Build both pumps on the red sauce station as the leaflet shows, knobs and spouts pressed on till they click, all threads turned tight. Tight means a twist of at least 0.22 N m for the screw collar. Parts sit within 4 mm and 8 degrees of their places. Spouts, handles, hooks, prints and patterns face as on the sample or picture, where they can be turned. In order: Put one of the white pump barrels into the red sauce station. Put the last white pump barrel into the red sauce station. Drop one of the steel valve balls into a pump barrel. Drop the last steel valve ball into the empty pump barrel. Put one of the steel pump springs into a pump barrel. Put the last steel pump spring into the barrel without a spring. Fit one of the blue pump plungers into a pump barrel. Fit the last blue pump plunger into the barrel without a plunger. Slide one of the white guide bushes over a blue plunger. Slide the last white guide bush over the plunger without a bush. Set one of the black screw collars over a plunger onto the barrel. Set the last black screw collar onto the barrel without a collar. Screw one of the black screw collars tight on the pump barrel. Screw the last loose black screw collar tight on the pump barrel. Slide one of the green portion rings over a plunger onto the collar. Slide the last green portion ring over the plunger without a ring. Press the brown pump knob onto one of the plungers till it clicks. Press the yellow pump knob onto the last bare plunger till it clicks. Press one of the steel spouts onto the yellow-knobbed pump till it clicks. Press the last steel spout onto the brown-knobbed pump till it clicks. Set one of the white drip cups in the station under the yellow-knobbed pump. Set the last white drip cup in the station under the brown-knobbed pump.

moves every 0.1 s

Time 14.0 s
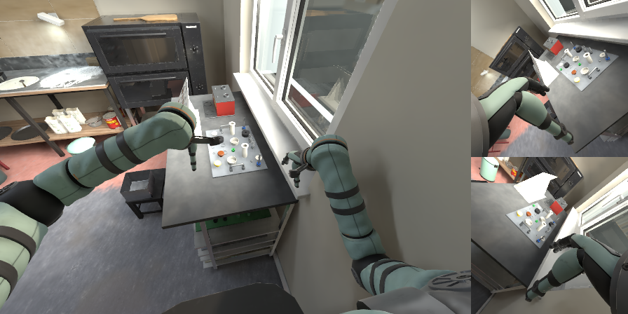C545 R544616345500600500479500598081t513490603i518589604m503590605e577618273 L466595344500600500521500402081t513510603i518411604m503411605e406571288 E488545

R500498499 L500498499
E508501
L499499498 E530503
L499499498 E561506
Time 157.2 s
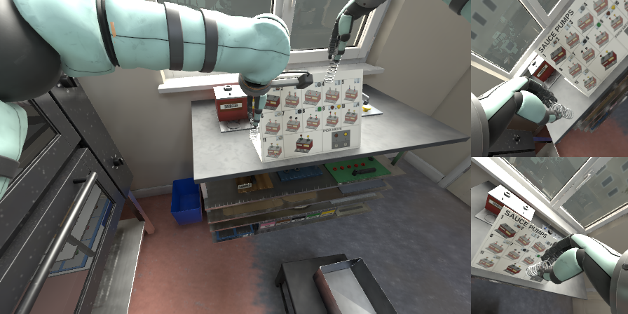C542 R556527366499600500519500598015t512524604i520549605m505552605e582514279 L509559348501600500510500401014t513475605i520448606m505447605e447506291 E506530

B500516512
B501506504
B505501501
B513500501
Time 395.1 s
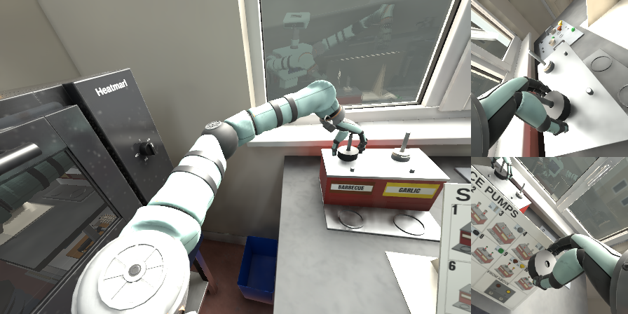C532 R640550254499600501534500594048t512509605i519569605m506569606e600523167 L571585365498600500400498498060t513496605i520423605m506424606e478547342 E554526

L500499498500446499500i500501500
L500498498499446499500
L500498499500445499500
L500498499500445500500t500496500i500504500m500505499
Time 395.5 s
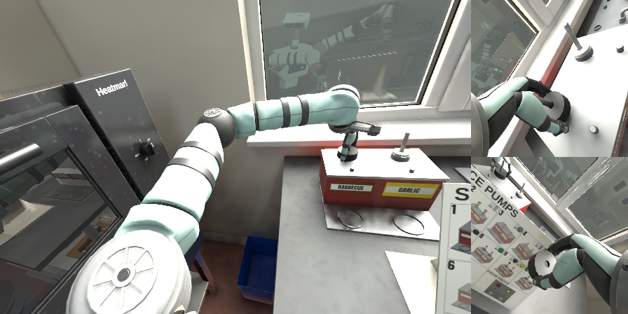C532 R640550254499600501534500594048t512509605i519569605m506569606e600523168 L571586365500600498441499419061t513497605i520424605m506424606e481539340 E554526

L499498499500445500500
L499498499501445501500i500504500m500505500e549489476
Rt502520497m500489498 L499498499501445501500t500496500i500504500m500505500
L499496498501461501500t500500499i500505500m500505500
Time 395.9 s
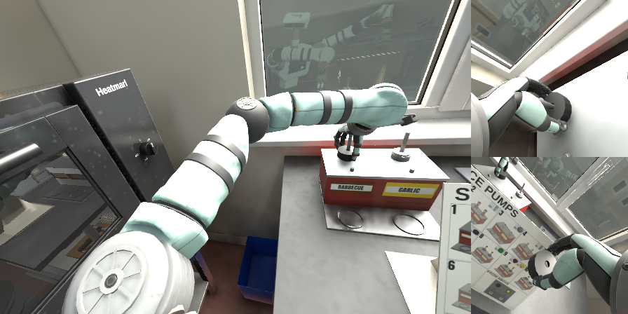C532 R640550254499600501534500594048t512509605i519569605m506569606e600523168 L571586365502600499520499402052t512494605i520428605m506430605e500535331 E554526

L499497498500484501500t501501500m500505500
Li500505500m499500500
L498498498500500500500t501494500i500502500m500503499
Lt501485499i500505499m500506498
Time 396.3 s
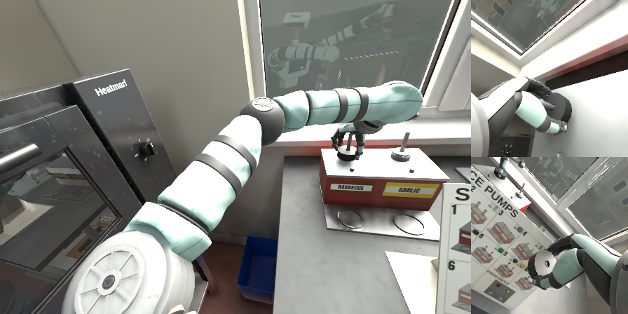C532 R640550254499600501534500594048t513509605i519569605m506569606e600523167 L571585365501600500534499406050t513495605i520431606m505432605e504535328 E554526

Lt501478498i499509499m500510498
L499499499500516500500t501481498i499510499
L499499499500539500500t501480498i499512499m500511498
L498499499499551500500m500512498
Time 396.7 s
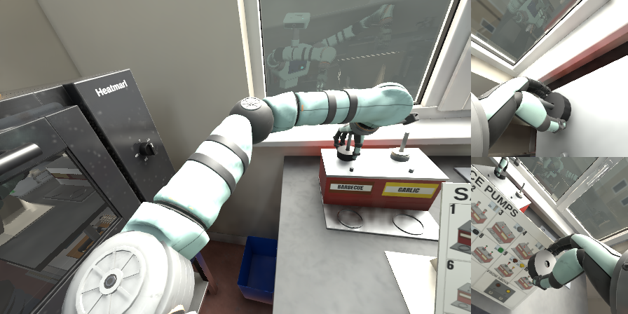C532 R640550254499600501534500594048t513509605i519569605m506569606e600523168 L571585365501600500507500400047t513491605i520431605m505432605e496535333 E554526

L498499499499554500500
L499499499500555499500t500482497
L499499499500555499500
L498499498499555500500
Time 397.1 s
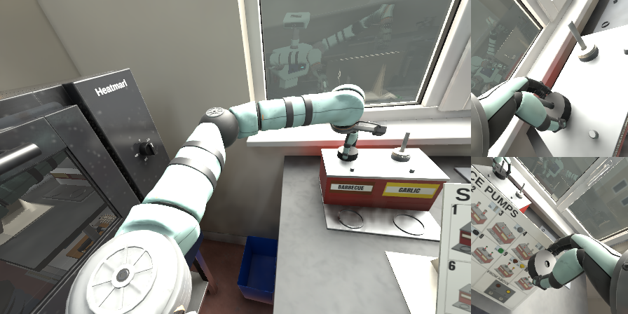C532 R640550254499600501534500594048t513509605i519569605m506569606e600523167 L571585365500600499439499421047t513491605i521431605m505432605e480541341 E554526

L498499498499554500500
L498499499499554499500
L498499499499555500500
L498499498499552500500
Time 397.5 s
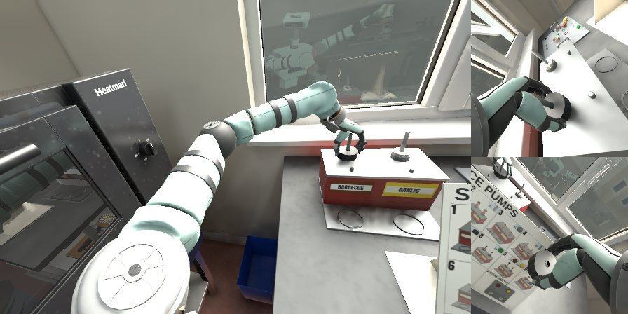C532 R640550254499600501534500594048t513509605i519569605m506569606e600523167 L571585365499600499400499491047t513490604i521431605m505431606e480549341 E554526

L498499499499547500500
L498499499499539500500t501488499i499508499m500508498
L497499498500522500500t500497500i500502500m500502500
L497499498500508500500t499501500i500499500m500499500
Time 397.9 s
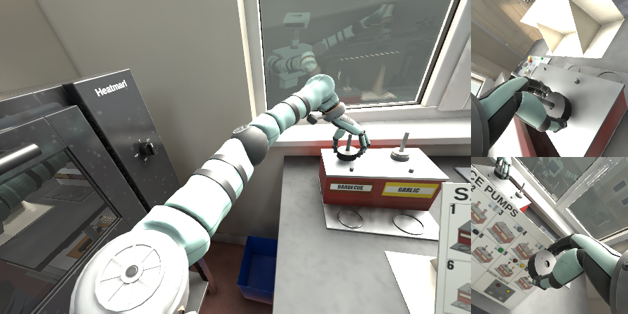C532 R640550254499600501534500594048t513509605i519569605m506569606e600523168 L571586365499600499415500553047t514491605i521431605m505432606e496551335 E554526

L496498498500501500500t499501500i500498500m500498500
L497498498500493500500t499502500i500498500m500498500
L498499499500477501500t500502500i500498500m500498500
L498499499500463501500t500506500i500495500m500495500e459497516
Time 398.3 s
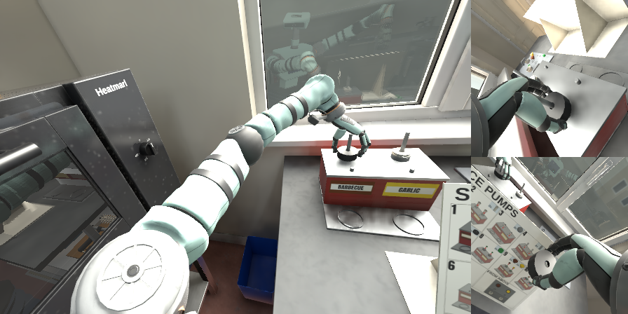C532 R640550254499600501534500594048t513509605i519569605m506569606e600523168 L571586365498600499409499542052t513493605i521427605m505428606e491551338 E554526

L497499498500455500500t500505500i499496500
L498499498500452499500t500503500i499498500
L499498498500451499500m501499500
L500498498500451499500
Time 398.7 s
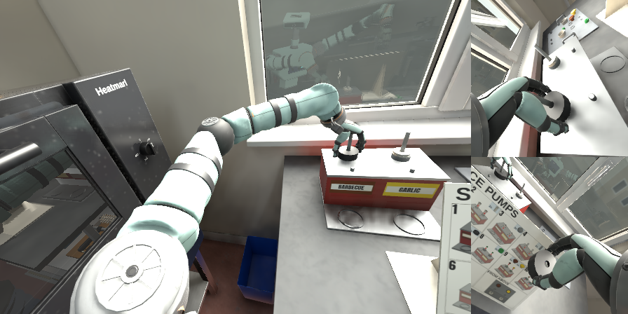C532 R640550254499600501534500594048t513509605i519569605m506569606e600523168 L571586365499600499404498472060t513497605i520424606m505424606e477544342 E554526

L500498498500451499500
L499498499500450499500t500498500i500501500m500502500
L499498499500450500500t500496500i500504500m500505500
L500498499500450500500t500496500i500504500
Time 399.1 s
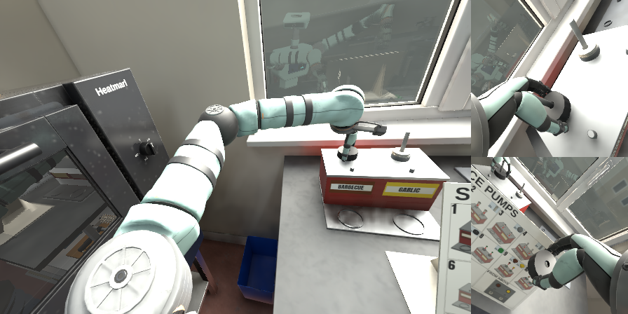C532 R640550254499600501534500594048t513509605i519569605m506569606e600523168 L571586365500600498449499414058t513496605i520425606m506426606e483538340 E554526

L500498499500450500500t500496500i500504500m500505500e542490482
L499498499500452501500t500496500i500504500m500505500
L499497498501469501500t500496500i500504500m500505500
L499497498501489500500t500501500i500504500m500506500
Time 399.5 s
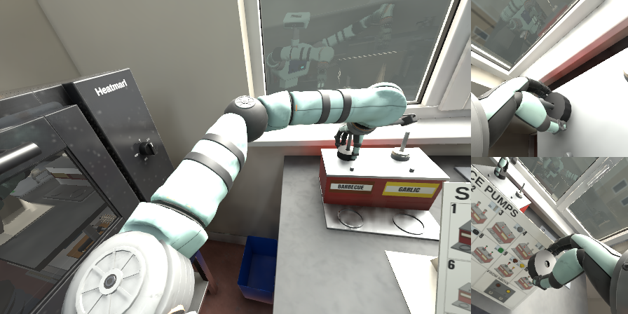C532 R640550254499600501534500594048t513509605i519569605m506569606e600523168 L571585365501600500510500400050t512493605i520430606m506431606e497534333 E554526

L498498499500498500500t501500500i500500499m500501499
Lt501493500i500503500m500504499
L499499498500502500500t502484499i499506500m500507498
L499499499500519500500t502479498i499509500m499510498
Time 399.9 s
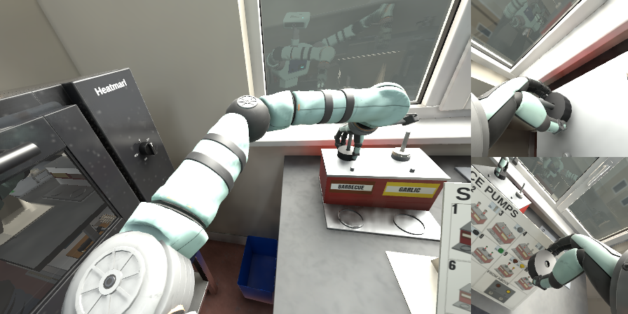C532 R640550253499600501534500594048t513509605i519569605m506569606e600523167 L571585365501600500510500401049t512492605i520431605m506431606e497534332 E554526

L499499499500538500500i499509499
L499499499500547500500t501480497i499511499m500512497
L499499499499549500500t501481497
L499499499499550500500
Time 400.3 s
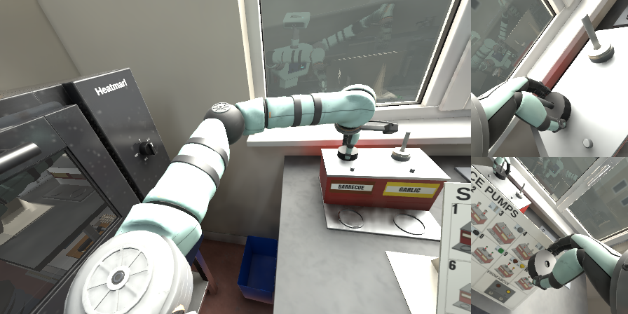C532 R640550254499600501534500594048t513509605i519569605m506569606e600523167 L571585365500600499456499410047t513491605i520431605m505431606e483538339 E554526

L499499499500550500500e480512507
L499498498500549500500
L498498498500549500500
L498498498499550500500
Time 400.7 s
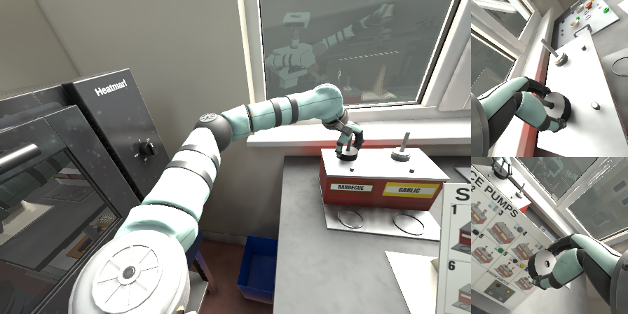C532 R640550254499600501534500594048t513509605i519569605m506569606e600523167 L571586365499600500404499474047t513490605i520430605m505431605e477544342 E554526

L498498498499549500500
L498498497499547500500t497482497
L498498497499545500500
L498498495499534500500t492483497i501513498
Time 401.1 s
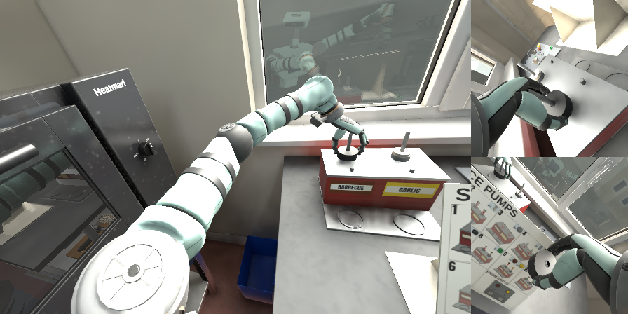C533 R639550253499600500534500594048t513509605i519569605m506569606e600522167 L571586366499600499409499541046t517489605i518428605m504433605e490550337 E554526

L497498493500517500500
Lt494484497i502515498m502508498
hold
Lt499483497i502512499
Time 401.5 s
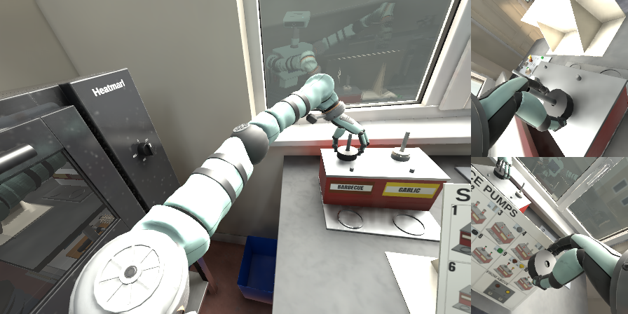C533 R639550253499600501534500594048t513509605i519569605m506569606e599522166 L571586366500600500415500553044t514489604i517429605m503435605e495549334 E554526

hold
hold
hold
hold
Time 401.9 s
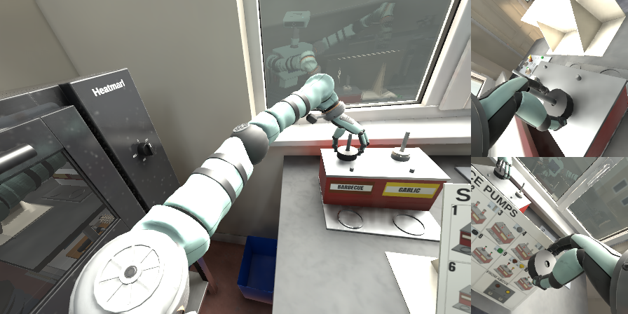C533 R639550253499600500534500594048t513509605i519569605m506569606e599522166 L571586366500600500415500553044t515488604i517429605m503435605e495549334 E554526

hold
Rt503520497m499489497
hold
hold
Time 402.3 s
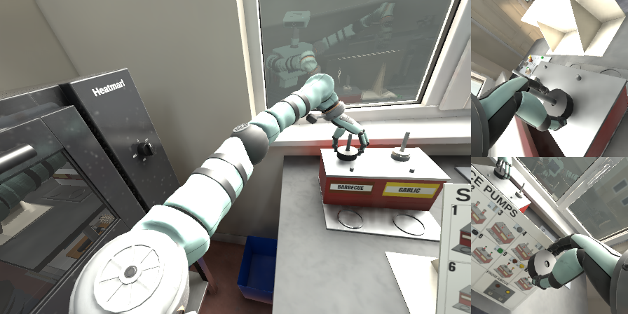C533 R639550253499600500534500594048t513509605i519569605m505569606e599522166 L571586366500600500415500553044t515488604i517429605m503435605e495549334 E554526

hold
hold
Rt499520497i500490499m500491498
hold
